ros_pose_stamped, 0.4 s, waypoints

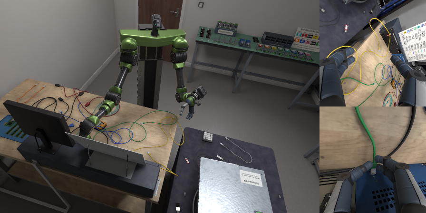R 686 -572 891, 17 20 -97, 25 94 23, 5, tips 0 -9 143, 12 13 147, -12 13 148. L 644 136 1099, 61 -47 -63, 11 -74 66, 84, tips 0 51 145, 12 -50 147, -12 -50 147. Base. Camera 1496 -327 2107, -68 21 -70, 21 97 8
right_pose: {position: {x: 0.6864, y: -0.5717, z: 0.8914}, orientation: {x: 0.133, y: 0.982, z: 0.109, w: 0.074}}
right_gripper: {position: 0.0045}
right_thumb: {thumb_x: 0.0000, thumb_y: -0.0085, thumb_z: 0.1433}
right_index: {index_x: 0.0115, index_y: 0.0128, index_z: 0.1466}
right_middle: {middle_x: -0.0115, middle_y: 0.0134, middle_z: 0.1477}
left_pose: {position: {x: 0.6440, y: 0.1360, z: 1.0992}, orientation: {x: 0.889, y: 0.165, z: 0.287, w: 0.317}}
left_gripper: {position: 0.0838}
left_thumb: {thumb_x: 0.0000, thumb_y: 0.0512, thumb_z: 0.1454}
left_index: {index_x: 0.0115, index_y: -0.0497, index_z: 0.1467}
left_middle: {middle_x: -0.0115, middle_y: -0.0497, middle_z: 0.1467}
base: {forward: 0.0000, left: 0.0000, turn_left: 0.000}

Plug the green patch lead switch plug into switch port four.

right_pose: {position: {x: 0.6893, y: -0.5714, z: 0.8934}, orientation: {x: 0.140, y: 0.982, z: 0.115, w: 0.057}}
right_gripper: {position: 0.0000}
right_thumb: {thumb_x: 0.0000, thumb_y: 0.0075, thumb_z: 0.1355}
right_index: {index_x: 0.0115, index_y: -0.0023, index_z: 0.1402}
right_middle: {middle_x: -0.0115, middle_y: -0.0063, middle_z: 0.1391}
left_pose: {position: {x: 0.6444, y: 0.1355, z: 1.0990}, orientation: {x: 0.889, y: 0.165, z: 0.287, w: 0.317}}
left_gripper: {position: 0.0842}
left_thumb: {thumb_x: 0.0000, thumb_y: 0.0514, thumb_z: 0.1454}
left_index: {index_x: 0.0115, index_y: -0.0501, index_z: 0.1467}
left_middle: {middle_x: -0.0115, middle_y: -0.0501, middle_z: 0.1467}
base: {forward: 0.0001, left: 0.0000, turn_left: 0.000}
